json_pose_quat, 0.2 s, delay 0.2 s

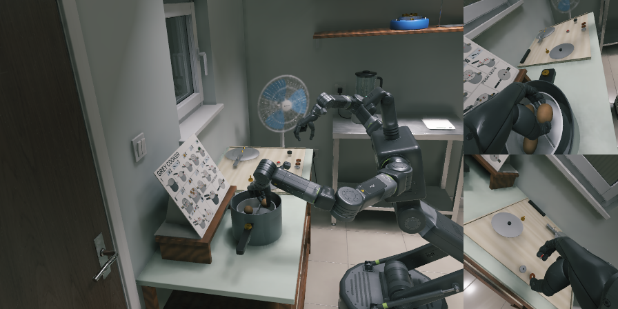R 462 -256 202, 0 0 -100, 99 13 0, 46, tips 15 16 124, 24 77 125, 6 77 125, -10 40 66, -21 39 60. L 588 336 140, -14 -11 -98, -61 79 0, 35, tips 15 -20 125, 24 -72 126, 6 -69 125, -10 -43 56, -22 -41 51. Base. Camera 348 1667 911, 25 -89 -38, -97 -24 -7
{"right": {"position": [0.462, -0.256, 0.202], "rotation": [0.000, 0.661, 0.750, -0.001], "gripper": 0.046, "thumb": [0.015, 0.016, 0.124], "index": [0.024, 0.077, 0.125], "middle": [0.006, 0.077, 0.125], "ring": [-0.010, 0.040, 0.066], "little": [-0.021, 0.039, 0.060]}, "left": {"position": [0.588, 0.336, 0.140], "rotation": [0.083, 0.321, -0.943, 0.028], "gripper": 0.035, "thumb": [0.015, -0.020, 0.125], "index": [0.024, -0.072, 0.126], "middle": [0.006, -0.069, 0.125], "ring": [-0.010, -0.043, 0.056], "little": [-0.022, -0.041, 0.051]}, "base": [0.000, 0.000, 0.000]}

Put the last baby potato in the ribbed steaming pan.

{"right": {"thumb": [0.015, 0.017, 0.124], "index": [0.024, 0.078, 0.125]}, "left": {"position": [0.587, 0.335, 0.108], "gripper": 0.020, "thumb": [0.016, -0.031, 0.123], "index": [0.023, -0.065, 0.124], "middle": [0.006, -0.066, 0.124], "ring": [-0.011, -0.042, 0.056], "little": [-0.021, -0.041, 0.051]}}
